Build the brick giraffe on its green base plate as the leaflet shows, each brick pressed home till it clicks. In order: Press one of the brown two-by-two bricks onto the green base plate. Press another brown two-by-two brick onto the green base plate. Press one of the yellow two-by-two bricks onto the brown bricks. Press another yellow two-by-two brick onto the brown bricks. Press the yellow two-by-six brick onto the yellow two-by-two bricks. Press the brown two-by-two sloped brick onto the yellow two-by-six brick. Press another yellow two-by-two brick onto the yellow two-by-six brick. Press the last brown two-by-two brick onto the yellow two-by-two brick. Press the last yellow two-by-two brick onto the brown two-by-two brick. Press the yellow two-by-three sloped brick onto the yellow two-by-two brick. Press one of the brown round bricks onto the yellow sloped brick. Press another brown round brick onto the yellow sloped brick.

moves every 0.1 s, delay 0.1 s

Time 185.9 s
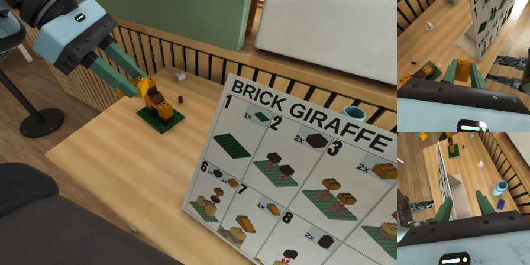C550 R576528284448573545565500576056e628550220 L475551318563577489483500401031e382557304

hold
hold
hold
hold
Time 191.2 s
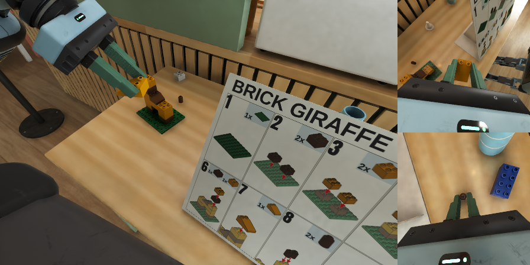C550 R599607299462587533565500576015e632554205 L475551318563577489483500401031e383557304

hold
hold
R501493500 L505503510500498500500
R502480500 L514508527500495501500
R501468505 L520511539500493501500
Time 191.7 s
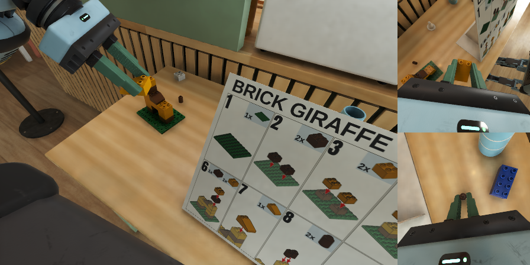C550 R599604299462587533565500576014e632553205 L476552321563577491486500401031e384557304

R499460514e499483514 L522512543500493501500
R494457522499501500500 L522512544501493501500
R489458528499502500500 L522512544501494501500
R484460528500503500500 L517509533501495500500
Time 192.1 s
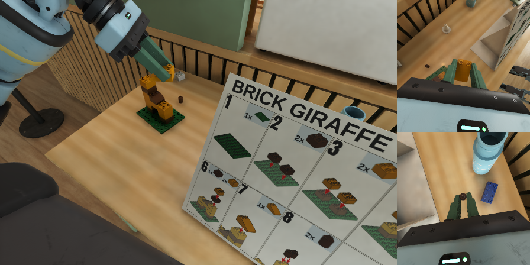C550 R597587306463587533566500575014e632547210 L486558340562578497495500400031e396561312

R480460525501503500500 L508504516
R475460519501503500500
R470461513500503500500
R466463508500503500500
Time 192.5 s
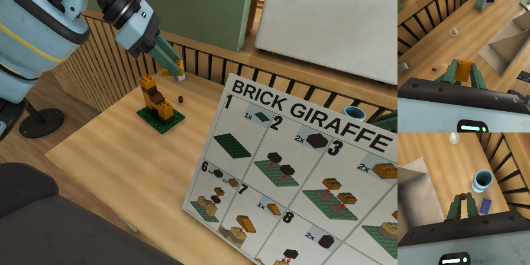C550 R588569316464587535570500572014e628541223 L489560346562578499498500400031e401562314

R464464503500502500500e491478515
R464463499
R465462497500499500500
R466462497500498501500
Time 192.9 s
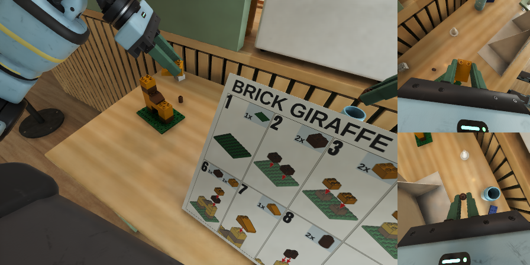C550 R572553317465587535571500570014e623531230 L489559346562578499498500400031e401562314

R466462496500497501500
R467461494500496500500
R469459492500495500500
R477468493500495500500
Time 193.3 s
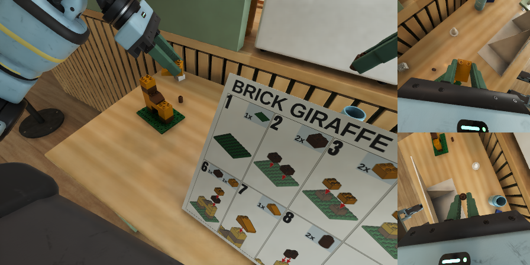C550 R557536314463587534568500574014e617522236 L489559346562578499498500400031e401562314

R489485497
hold
hold
hold
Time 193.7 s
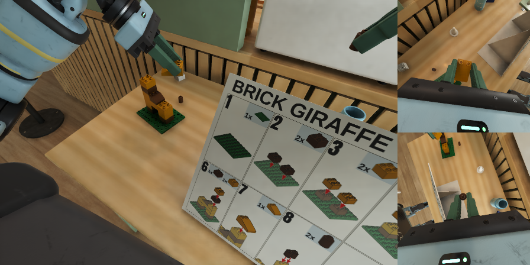C550 R553530313462587532565500576014e614518239 L489559346562578499498500400031e401562314

L500500500
B499502498
B498505496
B498508495
B497510493
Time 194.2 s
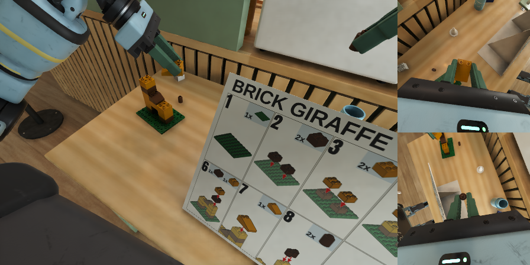C550 R553530313462587532565500576014e614518239 L489559346562578499499500400031e401562314

B496512491
B495514490
B495516488
R499500500 B494519486
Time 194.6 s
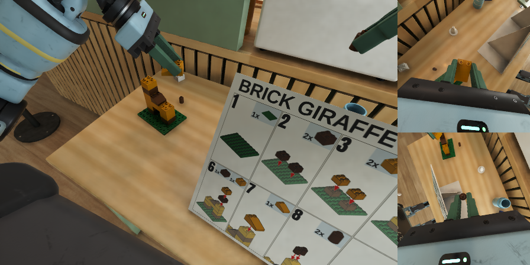C550 R553530313462587532565500576014e614518240 L489559346562578499498500400031e401562314

B493521485
B493523484
B492525482
B492527480
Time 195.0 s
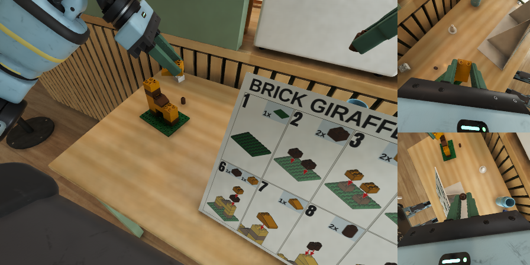C550 R553530313462587532565500576014e615518240 L489559346562578499498500400031e402562314

B491528479
B491530478
B490532477
B490533476
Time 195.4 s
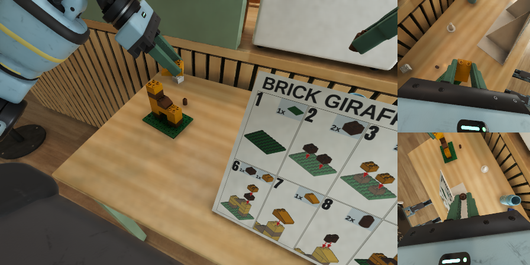C550 R553530313462587532565500576014e615518240 L489559346562578499498500400031e402562314

B489534475
B489536474
B489537474
B488538473
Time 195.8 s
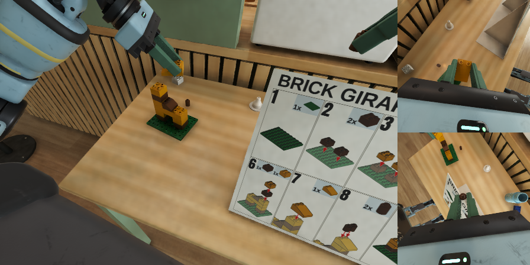C550 R553530313462587532565500576014e615518240 L489559346562578499498500400031e402562313

B488538472
B488539472
B488539472
B488540471
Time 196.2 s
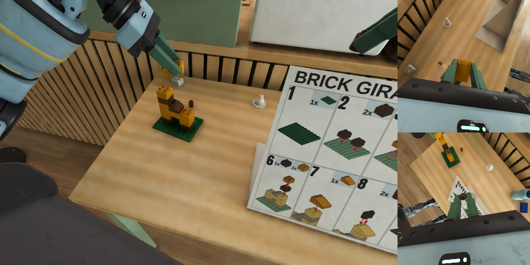C550 R553530313462587532565500576014e616518240 L489559346562578499498500400031e402562313

B488540471
B488540471
B488540471
B488539471
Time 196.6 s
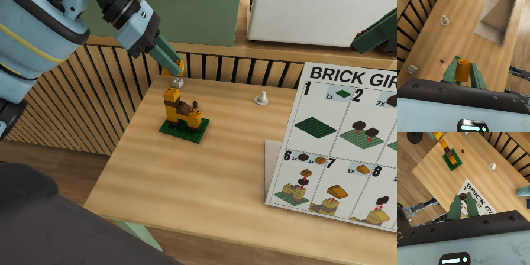C550 R553530313462587532565500576014e616518240 L489559346562578499498500400031e402562313

B488539472
B488539472
B488538472
B489537473
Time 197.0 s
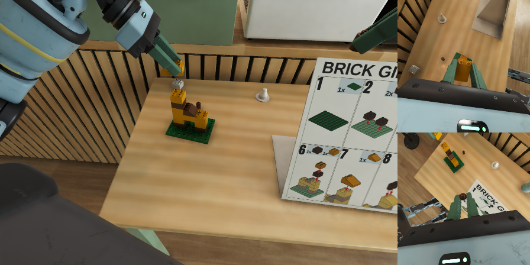C550 R553530313462587532565500576014e616518240 L489559346562578499498500400031e402562313

B489535474
B489534475
B490533476
B490532477
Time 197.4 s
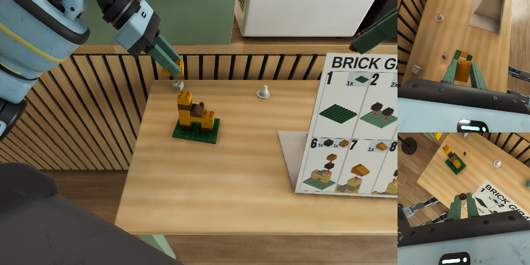C550 R553530313462587532565500576014e615518240 L489559346562578499498500400031e402562313

B490531478
B491529479
B492527480
B492525482
